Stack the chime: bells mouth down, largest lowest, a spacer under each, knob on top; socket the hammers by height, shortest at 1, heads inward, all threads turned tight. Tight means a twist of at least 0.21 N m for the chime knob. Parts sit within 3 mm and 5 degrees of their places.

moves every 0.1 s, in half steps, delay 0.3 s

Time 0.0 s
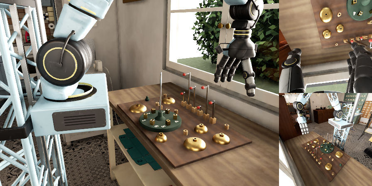C519 R590566454500600500483500599152t500408676i530590678m500590678r470590678e508425417

hold
Ri500503499r500503499
Ri500513494r500513494
Ri500520490r500520490
Ri500527483r500527483
Ri500521485r500521485
Ri500513489r500513489
Ri500507494r500507494
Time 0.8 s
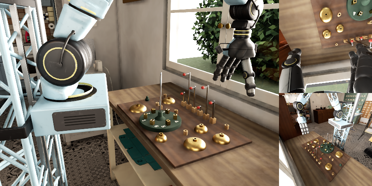C519 R590566454499600500483500599152t500407676i530610668m500590678r470610668e508425417

hold
hold
R500492500t500504500m500497500
R500478500t500507500m500493500
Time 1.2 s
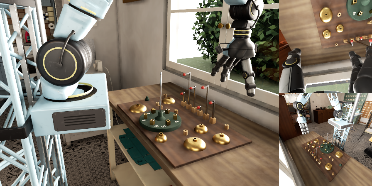C519 R590566454499600500483500599152t500407676i530625657m500590678r470625657e508425417

R500456500t500510500m500490500
R500432500t500510499m500490499
R498428499t500509499m500490499
R498440499t500508500m500490500
R500462500t500507500m500490500
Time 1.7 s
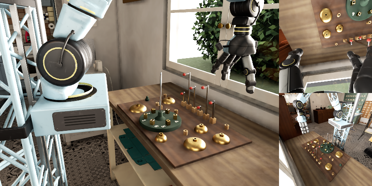C519 R590560454500600500483500599141t500416676i530625657m500581679r470625657e503423416

R503478499t500506500m500490500
R501490498t500507500m500489500
R500496500t500507500m500489500
Rt500508499m500489500
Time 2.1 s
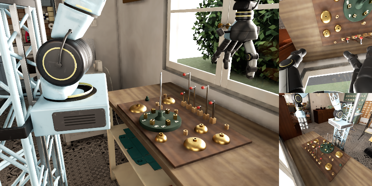C519 R590549454500600500483500599119t500426676i530625657m500568678r470625657e499420416

R500500500t500509500m500489500
Rt500509500m500489498
Rt500509500m500488492
Rt500509500m500488487
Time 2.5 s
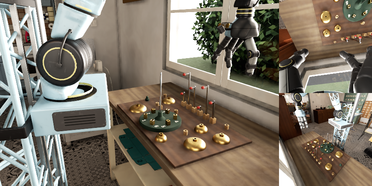C519 R590548454500600500483500599097t500434676i530625657m500555678r470625657e499420416

Rt500509500m500490485
Rt500509499m500491490 B498500504
Rt500510495m500491495 B492500516
Rt500511490m500497499 B483499533
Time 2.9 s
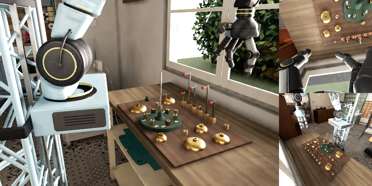C519 R590548454499600500483500599071t500444676i530625657m500538667r470625657e499420416

R496498505t500511486m500496500 B474499549
Rt500510486m500496500 B467498560
Rt500509491 B464498566
R497498501t500508496 B464498567
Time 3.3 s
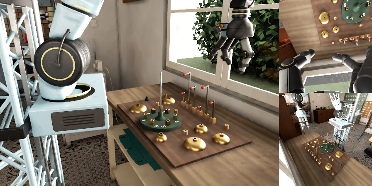C519 R583549463499600501477499597049t500457669i530625657m500530660r470625657e492420420

Rt500506499 B468498560
Rt500497504i500498502m500495498r500498502 B473499550
Rt500502501i500500501m500500499r500500501 B481499535
R504502498m500501500 B490500518
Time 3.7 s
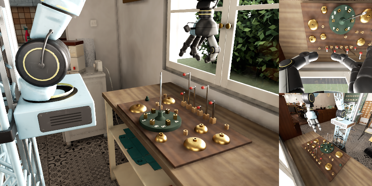C519 R556548487499600500460500592034t500469657i530625657m500526660r470625657e475420428

R506502497
R506502497
Ri500501499r500501499
hold
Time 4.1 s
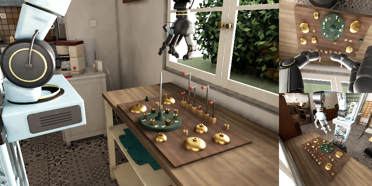C519 R543548496500600500452500588032t500470659i530624657m500525659r470624657e469420431

hold
hold
hold
hold
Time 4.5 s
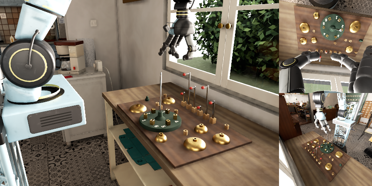C519 R543548496500600500453500588031t500471658i530623658m500526660r470623658e469420430

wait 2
R500498500e494508497
Re491514495
Re488520495
Re487522493
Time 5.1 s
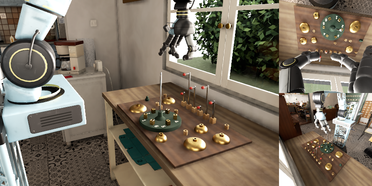C519 R543548496499600500453500588031t500471658i530623658m500526660r470623658e469421430

Re486526495
Re484530494
Re484534494
Re483536492
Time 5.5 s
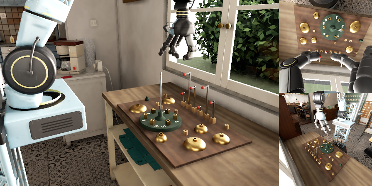C519 R543548496500600500453500588031t500471658i530623658m500526660r470623658e466425429

R500498500e483536492
Re484536494
Re487538493
Re487538493
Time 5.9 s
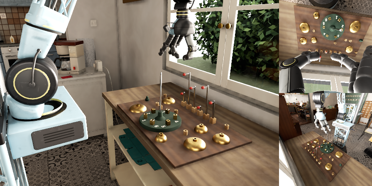C519 R543548496500600500452500588031t500471658i530623658m500526660r470623658e463432428

Re487538493
Re487538496
Re490534496
Re491528498
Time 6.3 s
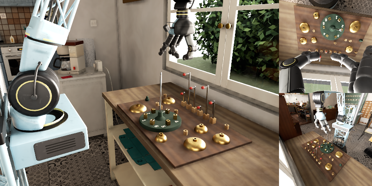C519 R543548496500600500452500588031t500471658i530623658m500526660r470623658e460440426

R499502499e494522497
Re496518499
R500502500
hold
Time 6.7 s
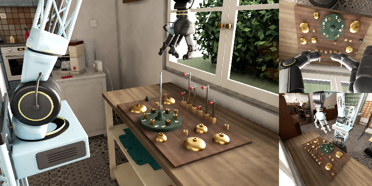C519 R543548496500600500452500588031t500471658i530623658m500526660r470623658e458445426

hold
hold
hold
R508510497499508501500
R521522492497518506500
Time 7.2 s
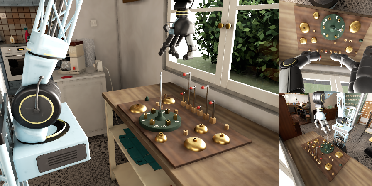C519 R543548496499600500452500588031t500471658i530623658m500526660r470623658e458447426

R539544484498534511500
R554562479499550516500
R565576473499560518500
R572584472501566523500
R577588470504568522500
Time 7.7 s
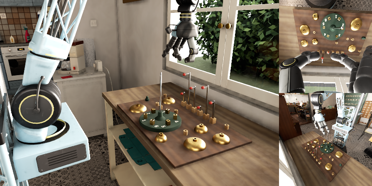C519 R548554494494600499468499595031t500471658i530623658m500526660r470623658e467451428

R578590469507568522500
R577592467509568519500
R577594467512570519500
R575594469515570516500
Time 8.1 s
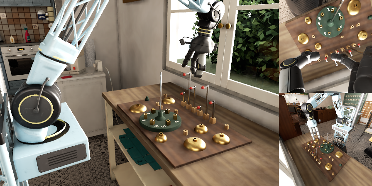C519 R563571489480598506514497599031t500471658i530623658m500526660r470623658e486462431

R577594470518570516500
R575596471519570512500
R575596471520570511500
R572596472523568508500
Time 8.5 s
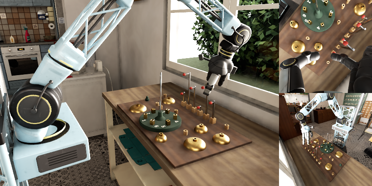C519 R578589483474593525559495581031t500471658i530623658m500526660r470623658e502474426

R570590475523564505500
R557574479517552502500
R540550486514538499500
R522528493508524497500
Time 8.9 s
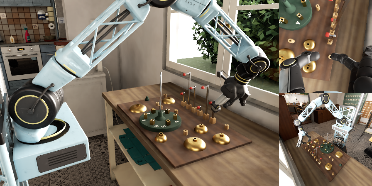C519 R593609478483586548590493543031t500471658i530623658m500526660r470623658e514485418

R510514495506514497500
R504502501
R501500499
R501500499
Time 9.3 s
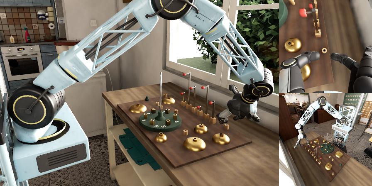C519 R601618476495582557598492520031t500471658i530623658m500526660r470623658e517489413

hold
hold
R496508507
R493518513
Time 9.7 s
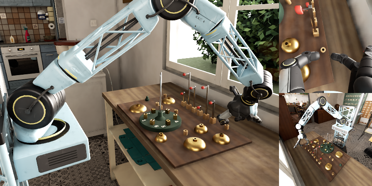C519 R601619475497581558598491518031t500471658i530623658m500526660r470623658e517489412

R492532520
R494540521
R494538519
R495528514
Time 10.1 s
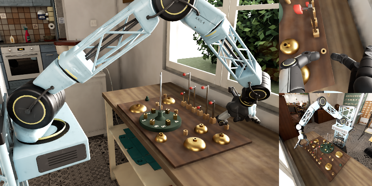C519 R600622478497582558598491519031t500471658i530623658m500526660r470623658e518491413

R498516509
R499510504
R499506501
hold
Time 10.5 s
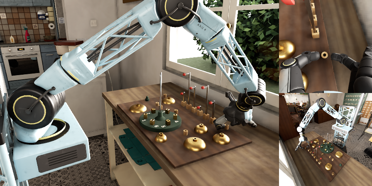C519 R600628481497582558598491518031t500471658i530623658m500526660r470623658e520494414

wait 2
R499500501t500502500m500499501
R499502501t500505500m500495501
Rm500495500
Rt500504500m500494500
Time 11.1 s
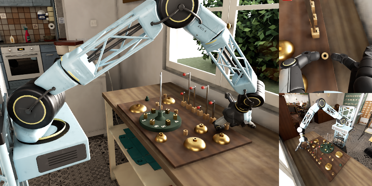C519 R599629481497582558598491518031t500471658i530623658m500526660r470623658e521494414

Rt500503500m500494500
Rt500503500m500495500
Rt500504500m500494500
Rt500504499m500494499
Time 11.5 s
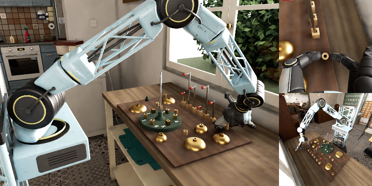C519 R599629481497582558598491518021t500476658i530623658m500520660r470623658e521494414

Rt500502498i500501499m500496497r500501499
R499500501t500506496i500498502m500489493r500498502
R499496501t500506496i500493506m500488493r500493506
R500486497t500505497i500490508m500492496r500490508
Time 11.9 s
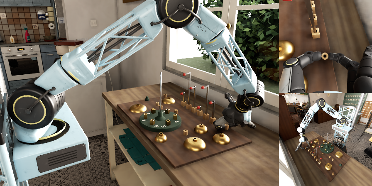C519 R599629481497582558598491518015t500478659i530623658m500516661r470623658e521494414

R501472487i500490507r500490507
R492454485t500504498i500492505r500492505
R477438487499500501500i500493504r500493504e463454501
R459426497i500492505r500492505e449440505
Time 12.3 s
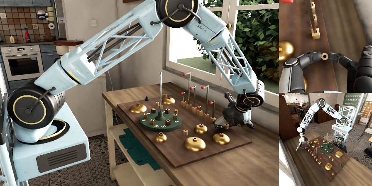C519 R599627481497582558598491518013t500478657i530615665m500515659r470615665e520493414

R441424505i500492505r500492505e441432505
R430422511500500503500i500492504m500493497r500492504
R423422516t500506497m500491496
R420422519t500507496i500496502m500489494r500496502
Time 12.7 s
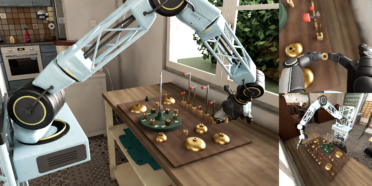C519 R594615479497582557598491518013t500478657i530605671m500515659r470605671e510481414

R416422520t500508496i500496502m500487493r500496502
R416422520t500510495m500485492
R417422522t500511495m500483491
R419422520t500511494m500483490
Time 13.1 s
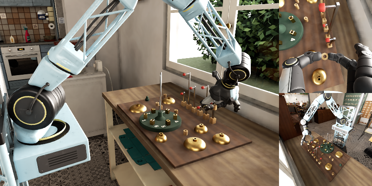C519 R578599482496582557598492518013t500478657i530598675m500514659r470598675e495466414

R417422522500498503500t500513494i500499500m500481490r500499500
R417424522
R417424525
R417426525500500503500
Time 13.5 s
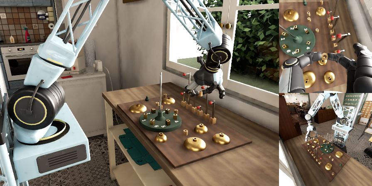C519 R561584486496582557598492518012t500478657i530595676m500514659r470595676e476454415

R419428523
R434440518
R452458513500498503500
R473476508
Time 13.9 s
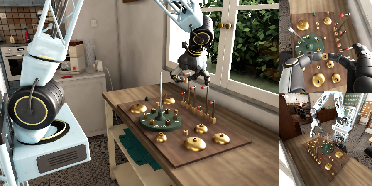C519 R544569491496582557598493518012t500479657i530594676m500514659r470594676e457446415

R487488505t500511494m500482491
R494492503t500508496i500499501m500487494r500499501
Rt500506498i500498501m500491497r500498501
Ri500499500m500491496r500499500
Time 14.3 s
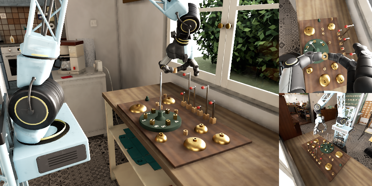C519 R536561493495582557598494518012t500479657i530594676m500514659r470594676e449443414

R500500500
Rt500506497
hold
hold
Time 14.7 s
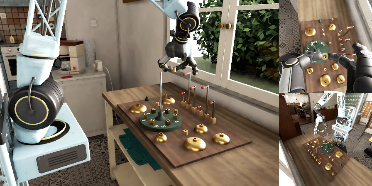C519 R535560493494582557598494518013t500478658i530593677m500515660r470593677e449443414

hold
R492500503
R483500509
R470500518
R459500524
R450500527
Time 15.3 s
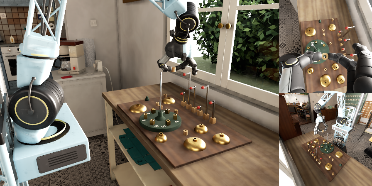C519 R534560494494582557598494518013t500478658i530593676m500515660r470593676e448443414

R452500526
R461506521
R475510515
R488512508
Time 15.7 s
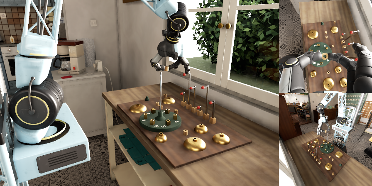C519 R525560499494582557598494518013t500478658i530593676m500515660r470593676e442442415

R493512505
R499512501
R499510501
hold
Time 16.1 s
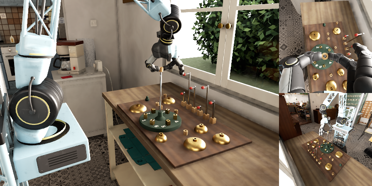C519 R521562501494582557598494518013t500478658i530593676m500515660r470593676e441442415

R499502499
hold
hold
R500500500
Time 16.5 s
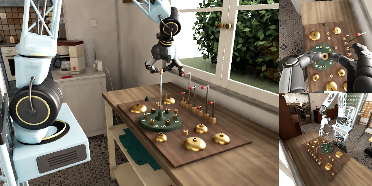C519 R521564502494582557598494518013t500478658i530593676m500515660r470593676e442442415

hold
hold
R500504500
R500512500
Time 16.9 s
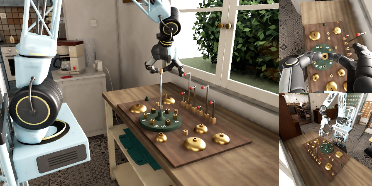C519 R521564502494582557598494518013t500478658i530593676m500515660r470593676e442442415

R500530500
R500548500
R500568500
R500580500501500501500t500507497i500501500m500488494r500501500
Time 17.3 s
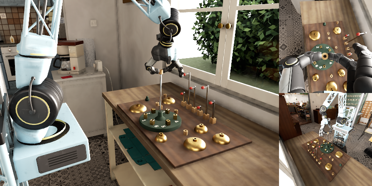C519 R521567502494582557598494519013t500478658i530593676m500515660r470593676e444442416

R500586500507500501500t500506497m500490495
R500588500516500501500t500507497m500488494
R499586499520500502500t500509496m500486493
R499588499520498502500t500507497m500488494
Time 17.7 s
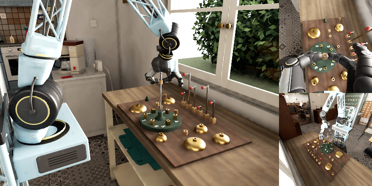C519 R521582502493581559598495519013t500478658i530594676m500515660r470594676e455445417

R500588500516498501500t500508496m500486493
R500586500511500500500t500510495m500484491
R499574501t500511494m500482490
R497560500503500500500t500512494m500481489
